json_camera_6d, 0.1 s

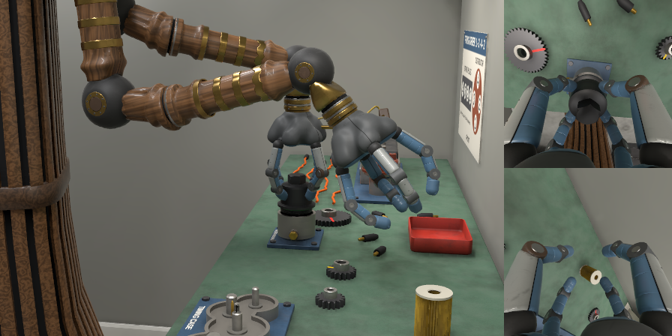R 266 60 1200, 58 81 -5, 0 -6 -100, 79, tips 0 -50 179, 49 0 179, 0 49 179, -49 0 179. L 101 49 1574, 0 98 21, 66 15 -74, 63, tips 0 41 178, 42 0 178, 0 -42 178, -41 0 178. Base. Camera 500, 0 -98 -21
{"right": {"position": [0.266, 0.060, 1.200], "rotation": [0.815, -0.578, 0.034, 0.000, -0.058, -0.998], "gripper": 0.079, "thumb": [0.000, -0.050, 0.179], "index": [0.049, 0.000, 0.179], "middle": [0.000, 0.049, 0.179], "ring": [-0.049, 0.000, 0.179]}, "left": {"position": [0.101, 0.049, 1.574], "rotation": [0.755, -0.138, 0.641, 0.656, 0.153, -0.739], "gripper": 0.063, "thumb": [0.000, 0.041, 0.178], "index": [0.042, 0.000, 0.178], "middle": [0.000, -0.042, 0.178], "ring": [-0.041, 0.000, 0.178]}, "base": [0.000, 0.000, 0.000]}

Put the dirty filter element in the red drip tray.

{"right": {"position": [0.263, 0.059, 1.206], "rotation": [0.813, -0.580, 0.044, 0.013, -0.058, -0.998], "gripper": 0.080, "thumb": [0.000, -0.050, 0.179], "index": [0.050, 0.000, 0.179], "middle": [0.000, 0.050, 0.179], "ring": [-0.050, 0.000, 0.179]}, "left": {"position": [0.101, 0.043, 1.572], "rotation": [0.758, -0.137, 0.638, 0.653, 0.154, -0.742], "gripper": 0.049, "thumb": [0.000, 0.021, 0.169], "index": [0.011, 0.000, 0.163], "middle": [0.000, -0.012, 0.164], "ring": [-0.011, 0.000, 0.164]}, "base": [0.000, 0.000, 0.000]}
